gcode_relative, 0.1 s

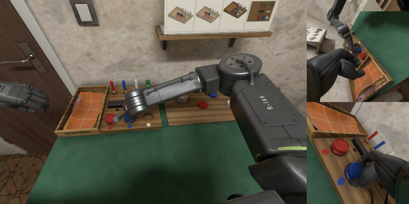R 492 21 842, -1 -1 -100, 95 31 -1, 43, tips 14 11 104, 18 67 105, 3 65 106, -10 59 102, -23 61 92. L 455 300 1001, 28 -2 -96, 9 100 1, 19, tips 16 -28 105, 18 -60 105, 3 -60 105, -10 -61 102, -23 -62 92. Base. Head -12 46. Camera 132 -15 1297, 68 -14 -72, -20 -98 0

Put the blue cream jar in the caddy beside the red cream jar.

T1 G91 G1 X0.0 Y0.0 Z0.0 A0.0 B0.0 C0.0 S43.1
T1 M100 (thumb) -0.1 -15.5 2.0
T1 M100 (index) 0.1 10.5 1.1
T1 M100 (middle) -0.1 7.0 1.5
T2 G91 G1 X0.0 Y0.0 Z0.0 A0.0 B0.0 C0.0 S18.4
